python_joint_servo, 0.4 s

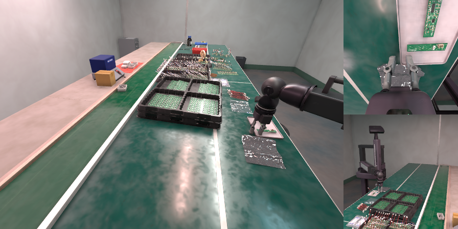R joints -48 93 78 -3 -87 46, 502 481 16, 7 0 -100, 3 -100 0, 22. Torso joints 431. Camera -89 738 420, 84 13 -52, 17 -99 2
arm.servo_j([-0.832, 0.093, 0.078, -0.052, -1.520, 0.798])
arm.gripper.move(0.022)
torso.move(0.431)

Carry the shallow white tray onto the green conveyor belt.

arm.servo_j([-0.833, 0.093, 0.078, -0.054, -1.522, 0.799])
arm.gripper.move(0.000)
